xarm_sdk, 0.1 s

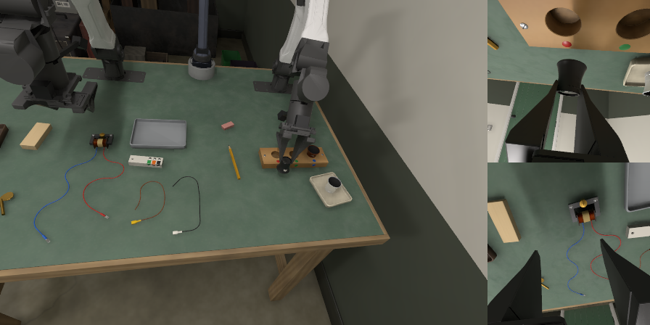R 397 -298 987, 3 -1 -100, 1 100 -1, 75. L 488 224 925, 64 -12 -76, 19 98 0, 27. Camera 932 -14 1427, -64 18 -75, 10 98 15
right.set_servo_cartesian([397.3, -297.8, 987.0, -179.5, 1.6, 179.4])
right.set_gripper_position(850)
left.set_servo_cartesian([487.9, 224.4, 924.8, 179.7, 40.6, 168.9])
left.set_gripper_position(309)

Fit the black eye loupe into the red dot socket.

right.set_servo_cartesian([397.3, -297.7, 987.1, -179.5, 1.7, 179.4])
left.set_servo_cartesian([458.8, 205.9, 931.6, 179.7, 40.7, 164.8])
left.set_gripper_position(293)
